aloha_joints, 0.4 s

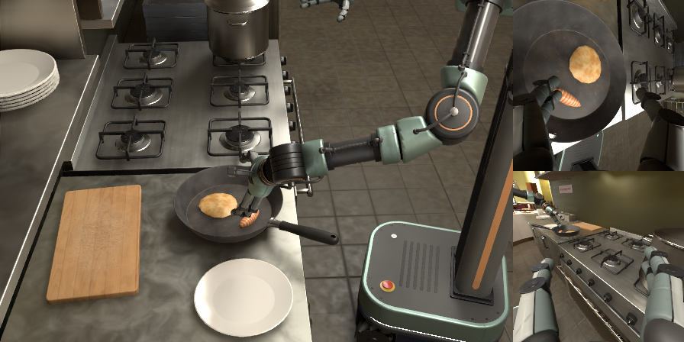R joints 2 40 63 129 -79 -24, 486 -350 205, 46 88 -13, 89 -45 10, 126, tips 0 -75 146, 12 74 147, -12 74 147. L joints 0 43 71 88 -53 76, 519 444 103, 56 -44 -71, 14 -79 60, 111, tips 0 65 145, 12 -63 147, -12 -63 147. Torso joints 804. Camera 194 1445 974, 22 -75 -62, -96 -27 -1
[0.000, 0.749, 1.234, 1.541, -0.930, 1.329, 0.88, 0.000, 0.065, 0.145, 0.012, -0.063, 0.147, -0.012, -0.063, 0.147, 0.027, 0.706, 1.097, 2.256, -1.377, -0.411, 1.00, 0.000, -0.075, 0.146, 0.012, 0.074, 0.147, -0.012, 0.074, 0.147, 0.804]

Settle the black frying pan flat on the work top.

[0.253, 0.575, 1.192, 0.952, -1.145, 2.132, 0.88, 0.000, 0.065, 0.145, 0.012, -0.063, 0.147, -0.012, -0.063, 0.147, 0.027, 0.707, 1.098, 2.257, -1.377, -0.411, 1.00, 0.000, -0.075, 0.146, 0.012, 0.074, 0.147, -0.012, 0.074, 0.147, 0.804]
